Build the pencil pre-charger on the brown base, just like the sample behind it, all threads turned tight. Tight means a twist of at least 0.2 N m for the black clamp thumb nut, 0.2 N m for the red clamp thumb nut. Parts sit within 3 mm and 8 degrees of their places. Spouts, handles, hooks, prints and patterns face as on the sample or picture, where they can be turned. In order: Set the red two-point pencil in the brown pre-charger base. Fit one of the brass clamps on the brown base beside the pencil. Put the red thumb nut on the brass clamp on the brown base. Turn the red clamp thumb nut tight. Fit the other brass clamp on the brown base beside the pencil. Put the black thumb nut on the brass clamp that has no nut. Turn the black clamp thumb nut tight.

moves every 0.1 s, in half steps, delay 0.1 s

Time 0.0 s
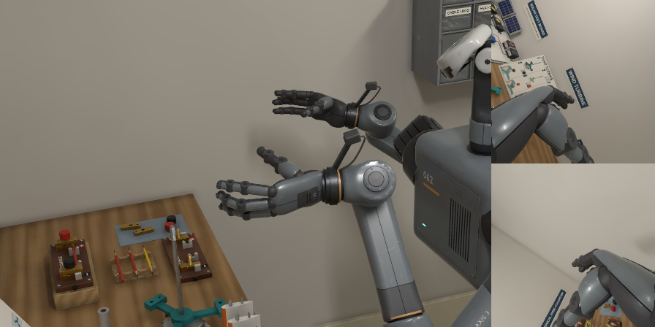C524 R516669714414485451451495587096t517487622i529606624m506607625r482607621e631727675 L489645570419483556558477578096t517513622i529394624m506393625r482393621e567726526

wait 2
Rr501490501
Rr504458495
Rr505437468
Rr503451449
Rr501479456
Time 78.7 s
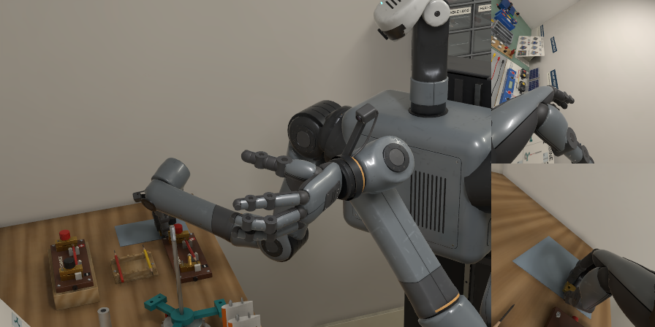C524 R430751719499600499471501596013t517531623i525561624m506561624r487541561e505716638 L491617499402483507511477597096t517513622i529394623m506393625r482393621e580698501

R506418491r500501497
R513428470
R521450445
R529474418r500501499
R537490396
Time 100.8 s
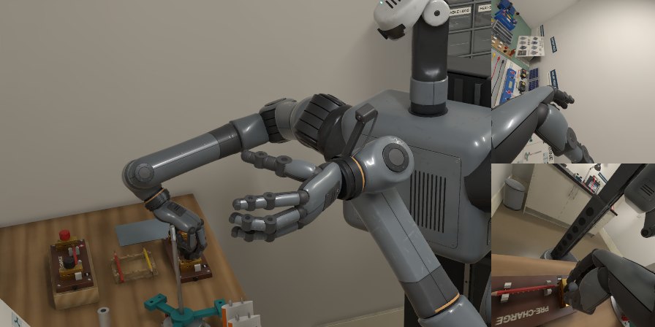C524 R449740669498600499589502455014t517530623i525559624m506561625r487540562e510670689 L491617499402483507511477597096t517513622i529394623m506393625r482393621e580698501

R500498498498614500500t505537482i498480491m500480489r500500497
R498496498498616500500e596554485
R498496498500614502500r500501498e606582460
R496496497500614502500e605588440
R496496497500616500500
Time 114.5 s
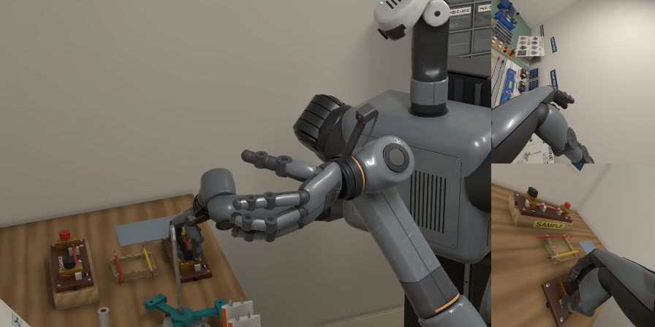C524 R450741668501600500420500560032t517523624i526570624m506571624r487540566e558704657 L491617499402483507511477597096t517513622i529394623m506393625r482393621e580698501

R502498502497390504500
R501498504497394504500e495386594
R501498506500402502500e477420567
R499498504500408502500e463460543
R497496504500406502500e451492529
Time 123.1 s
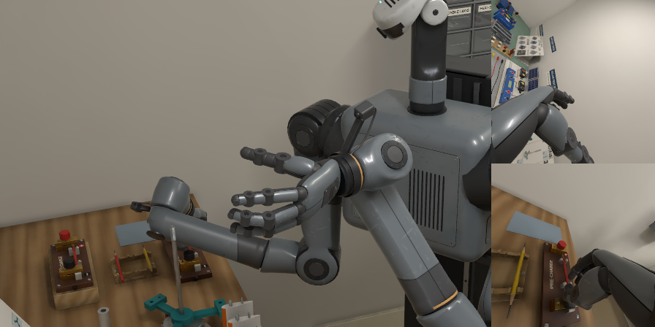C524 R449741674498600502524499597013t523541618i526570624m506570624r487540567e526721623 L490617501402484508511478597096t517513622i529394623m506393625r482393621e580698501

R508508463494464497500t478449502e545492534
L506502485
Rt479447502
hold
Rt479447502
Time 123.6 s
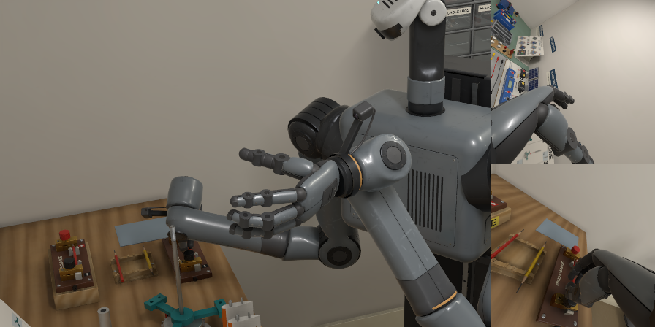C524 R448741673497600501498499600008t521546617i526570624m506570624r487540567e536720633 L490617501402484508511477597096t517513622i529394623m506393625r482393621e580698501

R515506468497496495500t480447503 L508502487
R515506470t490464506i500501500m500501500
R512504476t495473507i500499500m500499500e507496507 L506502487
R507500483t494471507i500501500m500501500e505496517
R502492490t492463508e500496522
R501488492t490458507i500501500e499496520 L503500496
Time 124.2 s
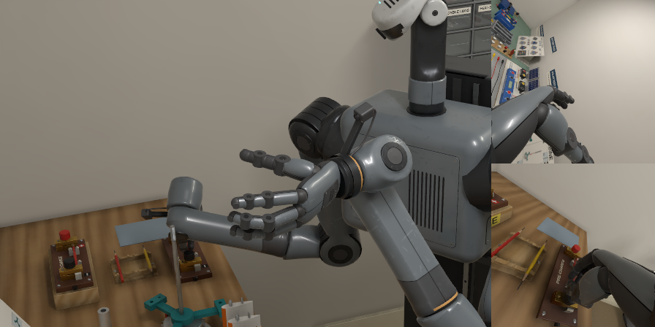C524 R448741672499600500497500600005t523549616i526570624m506570624r487540567e536719635 L491617500402484507511477597096t517513622i529394623m506393625r482393621e580698501

R504486486t490454505
R507484479t489452504
R510492475t489455501
R506498485t497489500
R503500494t503517501 L495500505
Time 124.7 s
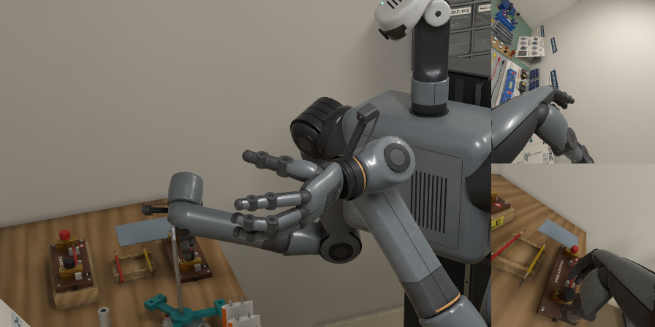C524 R449738670499600500496500600054t512501623i526571624m506571624r487540567e536719637 L492617498402483507511477597096t517513622i529394623m506393625r482393621e580698501

R504502499t505523501 L495498507
R504500499500500500500t504517500 L500500502
hold
hold
R498500500 L500500500
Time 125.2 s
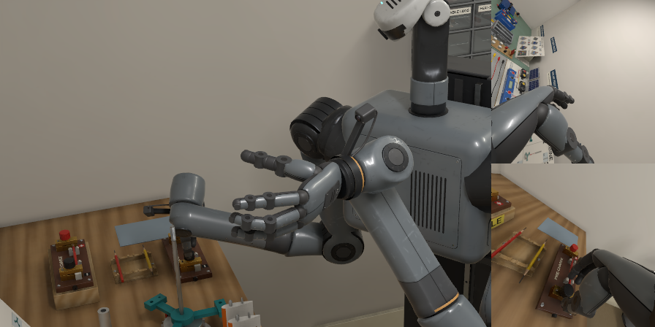C524 R450738669499600500496500600034t516521624i526571624m506571624r487540567e537719636 L491617499402483507511477597096t517513622i529394623m506393625r482393621e580698501

R498500500
R498500498 L502498498
Rt500499500m500499500
R500504498t501502500i500499500e503498507
R500510502t500499500i500501500e506496515
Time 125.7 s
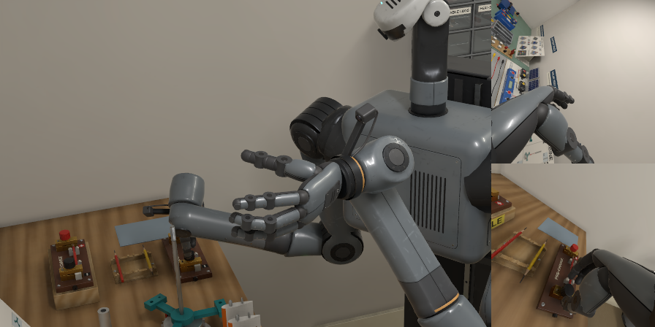C524 R450738669499600499496500600033t516522623i526571624m506571624r487540567e536719636 L491617499402483507511477597096t517513622i529394623m506393625r482393621e580698501

R498514502t500503500i500499500m500498500e507494517 L500500502
R498514500t501510498i500495499m500495499r500500498e508494515
R500510500t500501500i500499500m500501500r500499500e506496511
Rr500500501e503500505
R500502500r500500501
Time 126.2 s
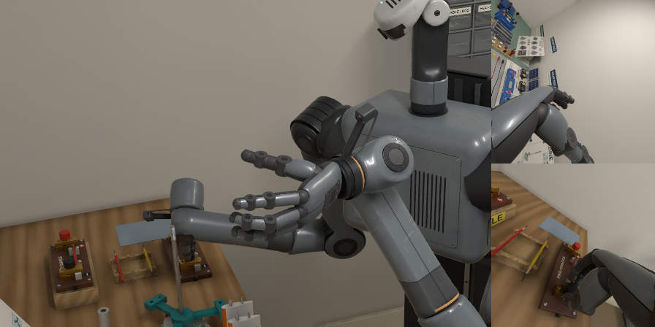C524 R449741669499600500496500600024t517527623i525568624m506568624r487540566e538718640 L491617499402483507511477597096t517513622i529394623m506393625r482393621e580698501

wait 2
Rt500501500m500499500
Rt500505500i500496500m500496500
hold
Rt500505500i500496500m500496500
Rt500504500i500496500m500496500
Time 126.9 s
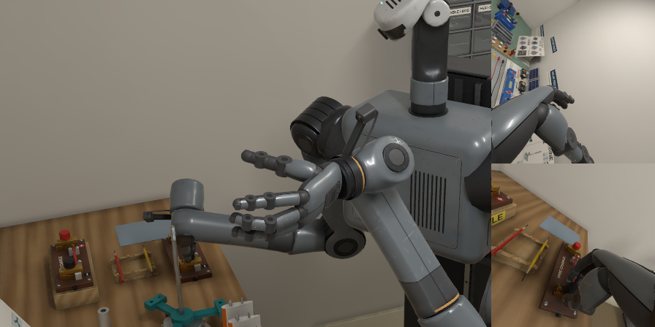C524 R449741669499600500496500600024t517527623i525567624m506568624r487540567e538718640 L491617499402483507511477597096t517513622i529394623m506393625r482393621e580698501

Rt500499500i500496500m500496500
R502500500i500496500m500495500
Ri500496500m500501500
Ri500498500m500501500
Rt501512498i500496499m500494498r500500499
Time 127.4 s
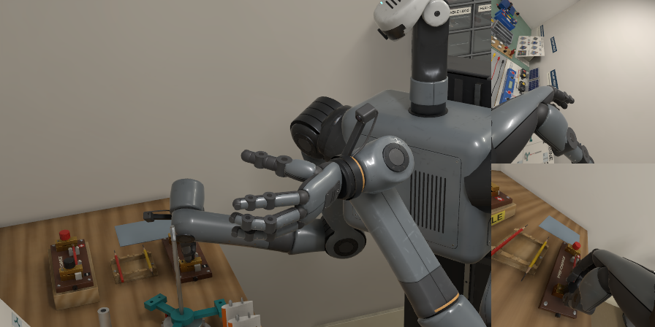C524 R449741669499600500496500600020t517527624i525562625m506564625r487540567e538718640 L491617500402483507511477597096t517513622i529394623m506393625r482393621e580698501

Rt502523492i499490496m500488495r500500497
Rt502520494i499491497m500490496
Rt502522492i499489496m500489495r500500497
R500498500500516500500t503526490i499488495m500487494r500500497
R500498500500540500500t503527489i499487495r500500497
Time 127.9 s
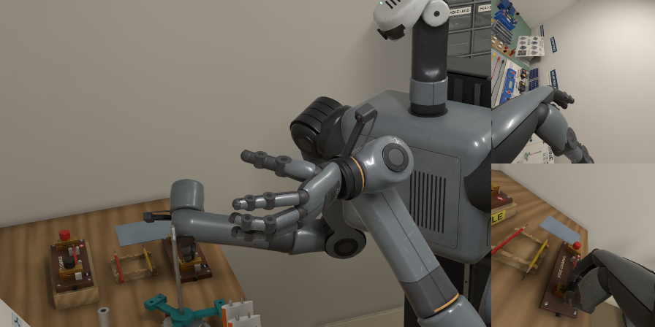C524 R449742669499600500497500600015t517531623i525560624m506563624r487540563e538718640 L491617499402483507511477597096t517513622i529394623m506393625r482393621e580698501

R500496502500556500500t503527489m500486494r500500497
R500496502500562500500t505531486i499486494m500484493r500500497e427516422
R502496502500560500500t508535483i499485493m500481491e417512384
R504496501500554500500t511538482i499485494m500480491r500501498e417498386
R504496501500548500500m500480490e425488411
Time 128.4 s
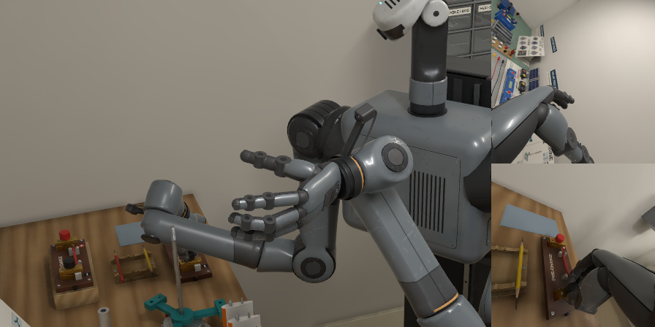C524 R449742669499600499547501588013t510532622i525558623m506563624r487540559e521721623 L490617499402484507511477597096t517513622i529394623m506393625r482393621e580698501

R506496499500542500500t514537482i499486494m500479490r500501499e437484435
R507496497500528500500r500501499e460488461
R507496497t517537481r500501499
hold
hold
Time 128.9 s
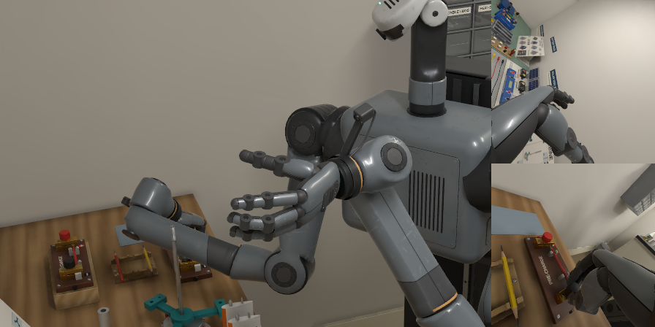C524 R449742669499600499566502575012t509532622i524557623m506564624r487542557e508718608 L490617500402484507511477597096t517513622i529394623m506393625r482393621e580698501

Rt516535484i499488495m500480490r500501499e495498493
R509494497t508517495i500495498m500491496r500501500
Rt495499500i500501500m500500501r500499500
R507492495500502500500t493497500i500502500m500501500r500499501
Rt493498499i500503500m500501500
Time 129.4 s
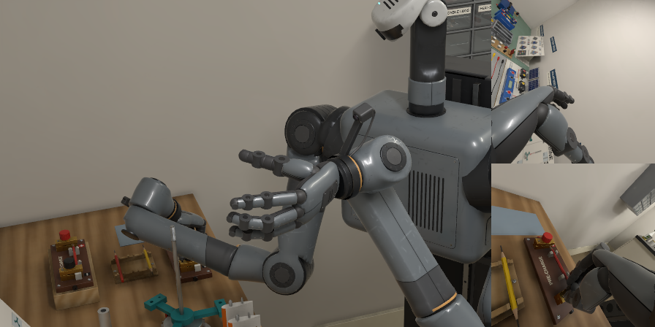C524 R449742670499600499567501574014t514531623i524557623m506565625r487542557e508718607 L490617500402484507511477597096t517513622i529394623m506393625r482393621e580698501

R509492497500496500500t496499499i500502500m500501499
R507480497500474500500t498497499i500503500m500503499e526506512
R502464498502448500500t503491500i501510500m500509500r500499504e556516545
R498450502502426500500t506486501i502518500m500513500r500499505e578518585
R493446507506414499500t506484501i502520501m500516500r500499506e581512602
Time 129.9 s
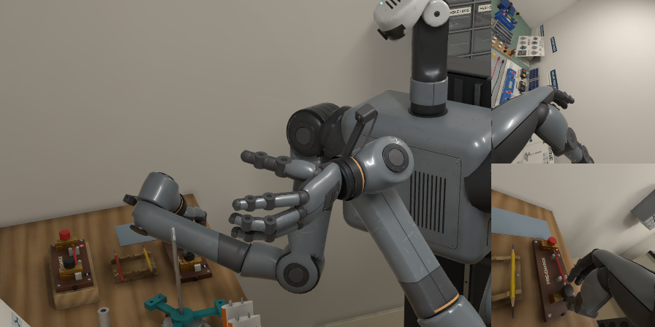C524 R450736669499600500546500589031t511523622i525567624m506572625r487541560e513720611 L491617499402483507511477597096t517513622i529394623m506393625r482393621e580698501

R476442521519410497500t504484501i502518501m500517500r500499505e568500594
R460442534529410498500t502483500i502516500m500517500r500500504e559492586
R453442541534414505500t501483500i501515500m500517500e564484581
R457446542535418512500t501483499i501515500m500516500r500500501
R468456535526436512500t501488498i501511499
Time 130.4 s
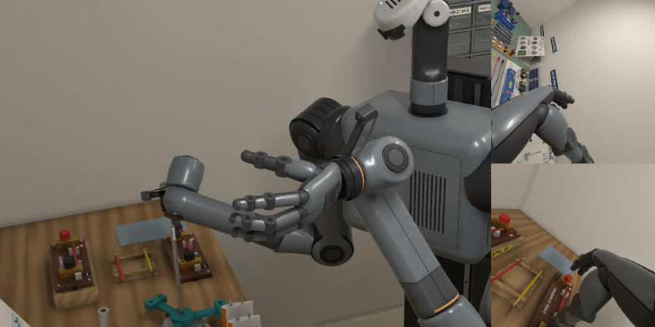C524 R441720678492598521467478592086t516496624i528597625m506600625r487541566e532719636 L491617499402483507511477597096t517513622i529394623m506393625r482393621e580698501

R480470523517458511500
R490484513509478507500i500502499
R495496503
Ri500501500
hold
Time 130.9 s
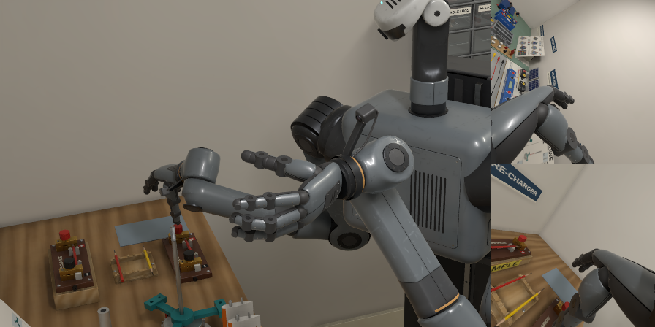C524 R436715683480594528446466577096t517487622i529606623m506607625r487540566e542716644 L491617499402483507511477597096t517513622i529394623m506393625r482393621e580698501

hold
hold
hold
hold
hold
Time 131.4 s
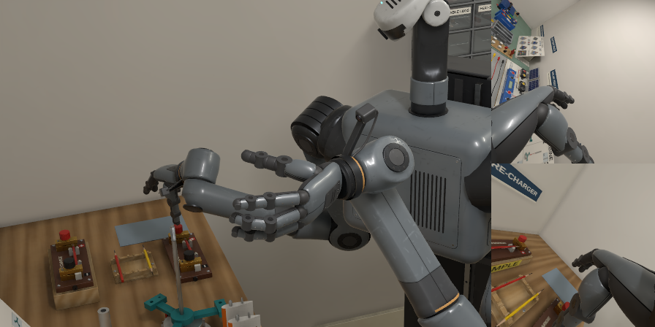C524 R436715683480594528446465577096t517487622i529606623m506607625r487540566e542716644 L491617499402483507511477597096t517513622i529394623m506393625r482393621e580698501

hold
hold
hold
hold
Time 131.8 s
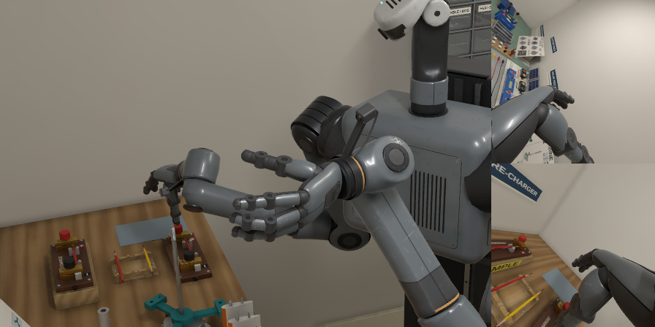C524 R436715683480594528446465577096t517487622i529606623m506607625r487540566e542716644 L491617499402483507511477597096t517513622i529394623m506393625r482393621e580698501

hold
hold
hold
hold
hold
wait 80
done
